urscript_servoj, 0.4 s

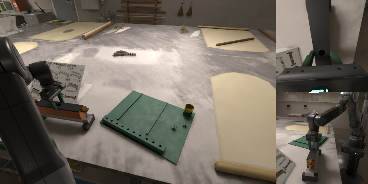R joints 12 45 66 0 70 -43, 619 -188 142, -1 0 -100, -52 85 0, 52. Torso joints 482. Base. Camera -109 -65 677, 53 -59 -61, -74 -67 0
servoj([0.2108, 0.7842, 1.1526, -0.0055, 1.2144, -0.7557])
rq_move(135)
set_torso([0.482])
set_base([0.000, 0.000, 0.0000])

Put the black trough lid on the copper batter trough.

servoj([0.2079, 0.7861, 1.1507, -0.0118, 1.2196, -0.7508])
rq_move(103)
